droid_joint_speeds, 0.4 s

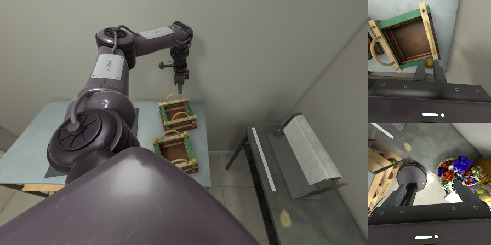R joints 1 137 13 118 -73 47 131, 380 -341 414, 0 0 -100, 0 -100 0, 110. L joints 96 64 -108 57 -81 9 39, 495 559 176, 0 -1 -100, 69 72 -1, 17. Torso joints 814. Base. Head 50 52. Camera 103 59 698, 39 47 -79, 77 -64 0

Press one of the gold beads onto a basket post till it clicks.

[0.03, 0.01, 0.00, 0.00, -0.02, 0.02, -0.01, 0.00, -0.17, -0.42, -0.42, -0.50, 0.38, 0.44, 0.04, 1.00, -0.007, 0.000, 0.000, 0.000, 0.00, 0.00]
